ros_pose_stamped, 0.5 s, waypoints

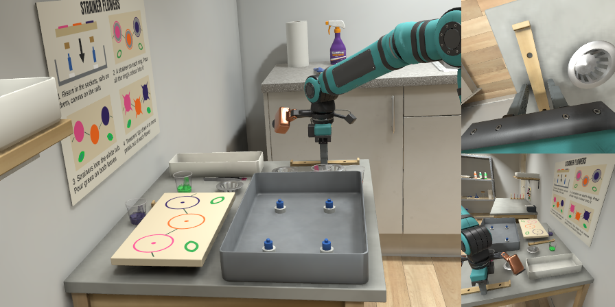R 433 -582 15, 0 0 -100, 11 99 0, 39. Camera 543 1062 550, 10 -95 -29, -99 -8 -8
pose: {position: {x: 0.4334, y: -0.5821, z: 0.0147}, orientation: {x: 0.054, y: 0.999, z: 0.000, w: 0.002}}
gripper: {position: 0.0385}

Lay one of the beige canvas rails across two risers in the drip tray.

pose: {position: {x: 0.4328, y: -0.5817, z: 0.0138}, orientation: {x: 0.054, y: 0.999, z: 0.003, w: -0.002}}
gripper: {position: 0.0000}
